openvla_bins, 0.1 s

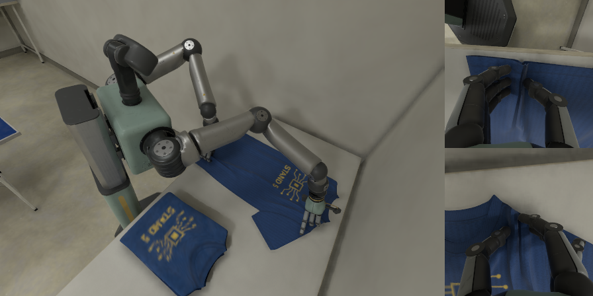R 414 318 1002, 19 78 59, -56 58 -59, 32, tips 0 -24 146, 23 9 147, 0 26 147, -23 100 131. L -67 41 1209, -6 67 74, 58 -58 58, 19, tips 0 17 146, 23 -22 146, 0 -21 147, -23 -21 147. Base. Camera 942, 7 -67 -74

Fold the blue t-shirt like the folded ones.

128 128 128 128 128 128 40 128 129 128 128 127 128 128 127 128 128 128 128 128 128 128 128 128 128 18 128 127 128 128 129 128 128 129 128 128 130 127 128 128 128
